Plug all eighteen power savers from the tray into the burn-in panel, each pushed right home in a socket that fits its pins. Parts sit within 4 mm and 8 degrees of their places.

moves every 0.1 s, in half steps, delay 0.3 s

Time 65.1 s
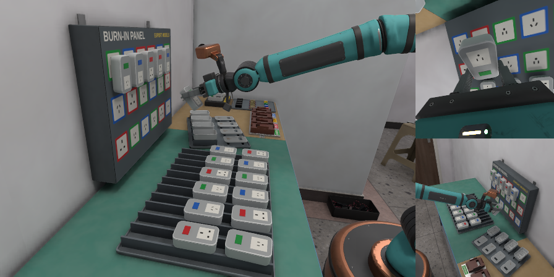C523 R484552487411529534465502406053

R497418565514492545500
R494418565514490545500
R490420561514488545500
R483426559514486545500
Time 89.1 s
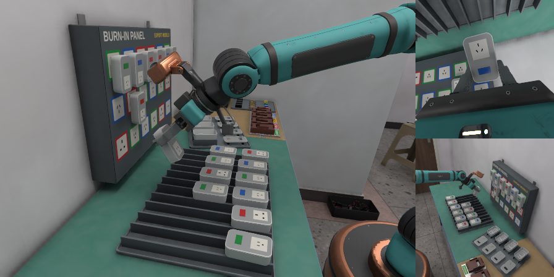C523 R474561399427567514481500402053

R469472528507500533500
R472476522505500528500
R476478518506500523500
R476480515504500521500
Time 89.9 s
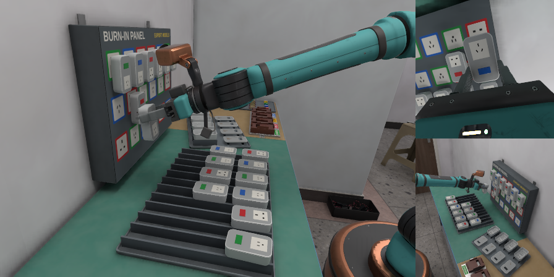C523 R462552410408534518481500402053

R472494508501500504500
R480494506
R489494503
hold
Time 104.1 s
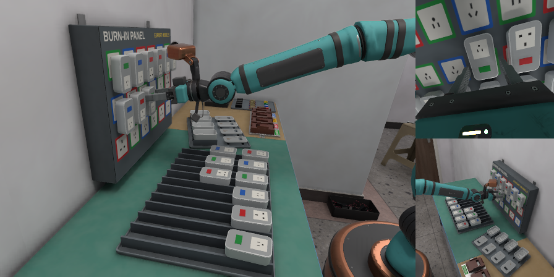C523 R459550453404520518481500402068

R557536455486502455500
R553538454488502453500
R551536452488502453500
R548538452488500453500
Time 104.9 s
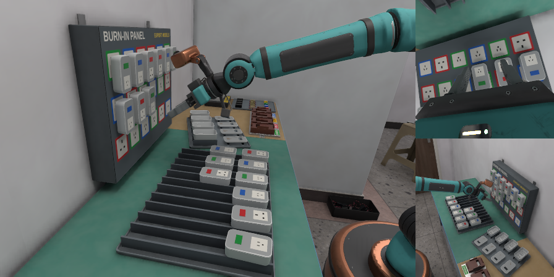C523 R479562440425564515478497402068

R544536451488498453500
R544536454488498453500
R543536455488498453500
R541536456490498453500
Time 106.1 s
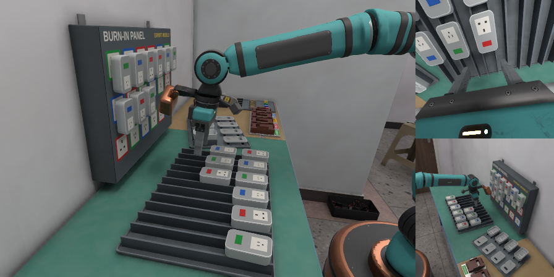C523 R500582418498600499479498402068

R514524489496498479500
R510518493499500487500
R507514496499500493500
hold
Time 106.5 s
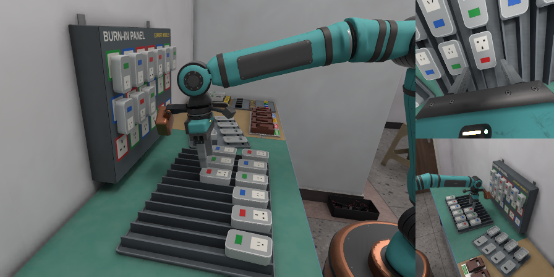C523 R504588414521598495480500402068

hold
hold
hold
R504506499
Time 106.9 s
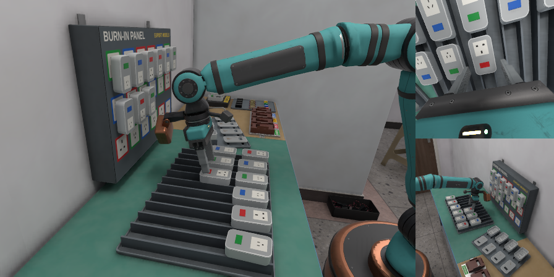C523 R505591413525597495480500402068

R504516499
R507532499
R506540497501500499500
R504540499
R504532499
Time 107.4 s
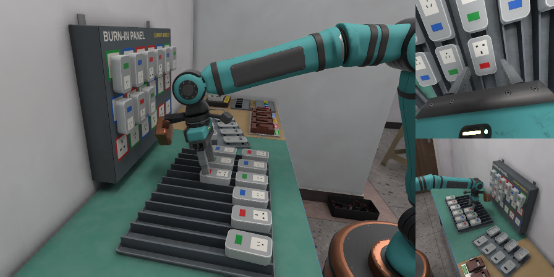C523 R505593413525597495480500402068

R503516500
hold
R501498499
R501498499500500500479
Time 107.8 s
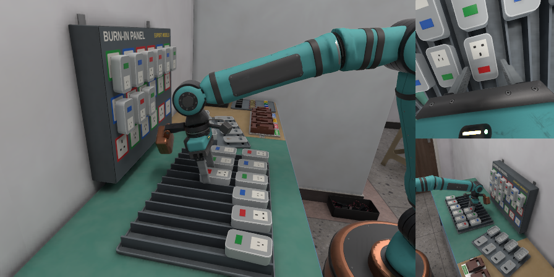C523 R506599413526596495480500402068

hold
hold
hold
R501494499
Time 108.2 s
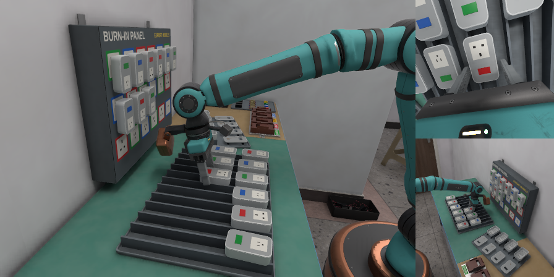C523 R506600413526596495480500402054

R501484499
R501470499500500503500
R501446501501500510500
R497428508503500517500
R493420532505500528500
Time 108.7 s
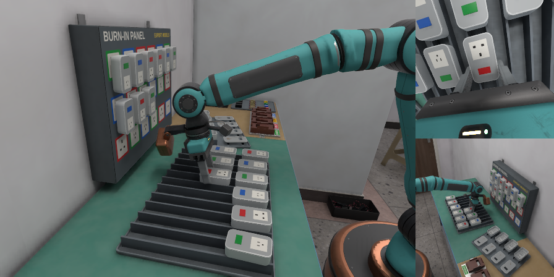C523 R506599413526596495480500402053

R486424559508500537500
R483436585511500542500
R481442597511500545500
R480450602511500545500
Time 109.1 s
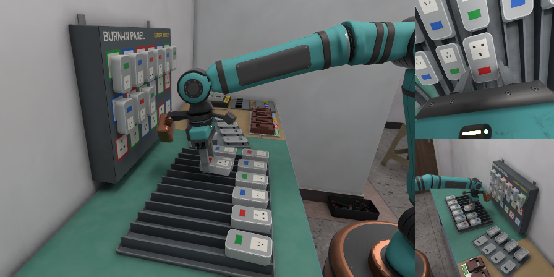C523 R505588416515599497480500402053

R480454605511498548500
R480458605512498547500
R480458607512500547500
R480458607511500545500
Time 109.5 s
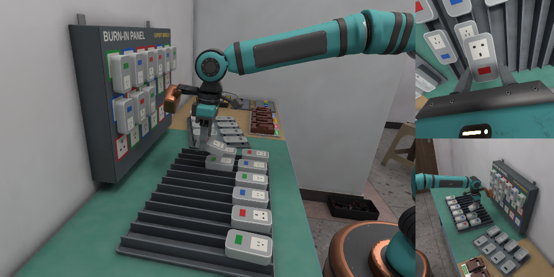C523 R501578433489599502480499402053

R481460609510500547500
R481460609511500548500
R481460609511500548500
R480462607512500547500
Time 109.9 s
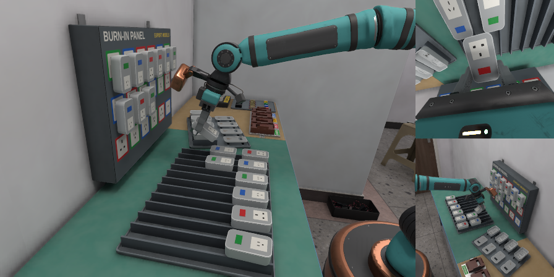C523 R496572451463592507481500402053

R480462607511500545500
R480460607511500545500
R478458606510500547500
R478462600510500544500
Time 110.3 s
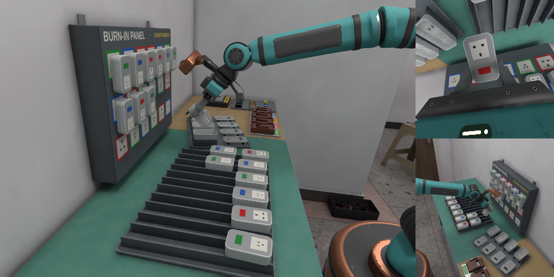C523 R492565469439578511481500402053

R480464593510500541500
R481468586508502537500
R481468578508502534500
R480470573507500533500
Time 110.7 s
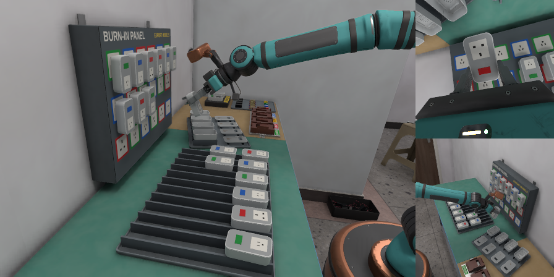C523 R488559487420559514482499402053

R474470571508500531500
R470470569508500531500
R464474563507500527500
R462476552506500520500
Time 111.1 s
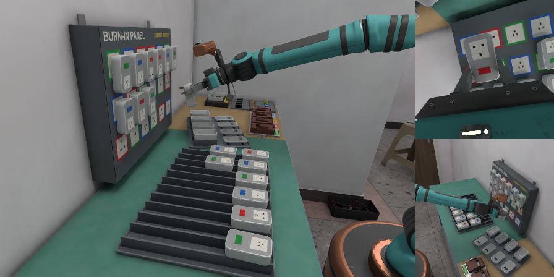C523 R484554501410541516482499402053

R463484534503500511500
R469490517
R479494507
R486494503
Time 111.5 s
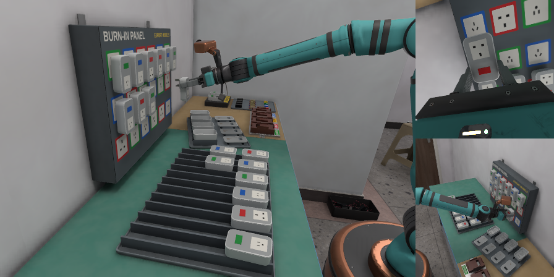C523 R477551511405528518482500402053

hold
hold
hold
R501496499
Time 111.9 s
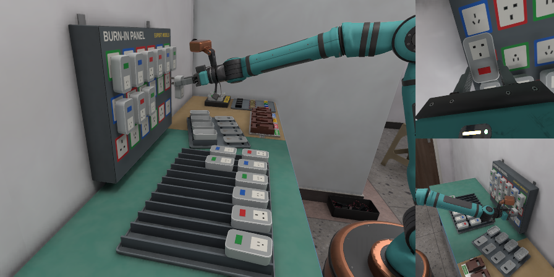C523 R473550513405526518482500402053

R499496499
R494496500499500501500
R489498503
R483498503
R475498503
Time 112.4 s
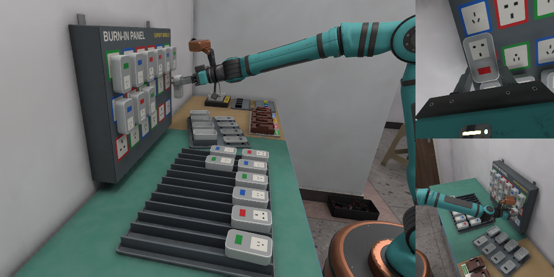C523 R472550513405526518482500402053

R469498503
R463498503
R460500503
R462502501
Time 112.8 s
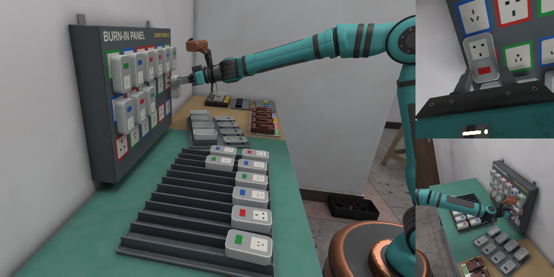C523 R468550514405526518482499402053

R465502501
R462504501
R459506501
hold
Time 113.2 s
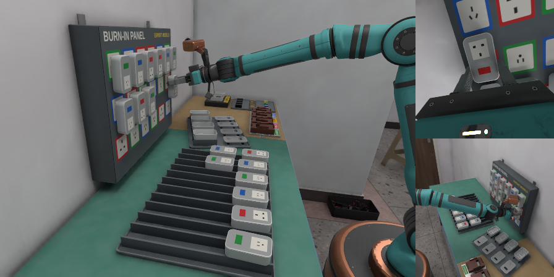C523 R466550514405526518481499402053

hold
R484500498
R500498500
R503496500
